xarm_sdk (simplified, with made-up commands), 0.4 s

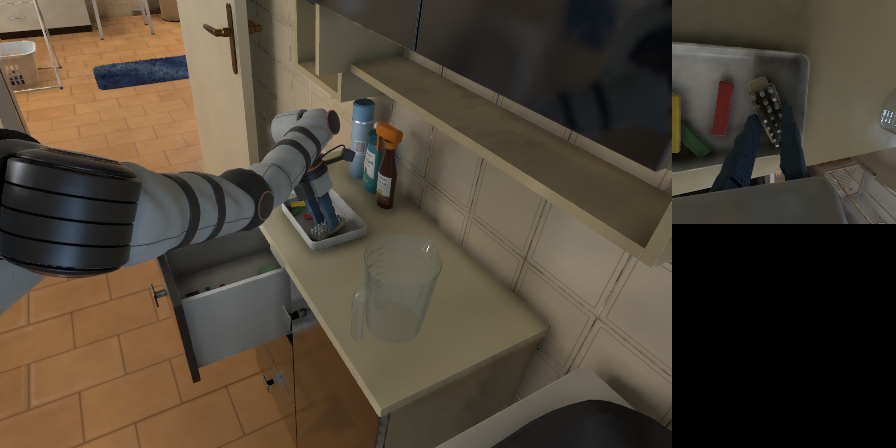R 569 -245 283, 0 -38 -93, -41 -85 34, 31. Camera -168 -470 862, 77 22 -60, 30 -95 3
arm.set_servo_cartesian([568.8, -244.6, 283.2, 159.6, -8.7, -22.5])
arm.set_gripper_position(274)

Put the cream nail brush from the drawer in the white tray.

arm.set_servo_cartesian([568.2, -244.8, 277.4, 159.7, -8.6, -22.5])
arm.set_gripper_position(406)
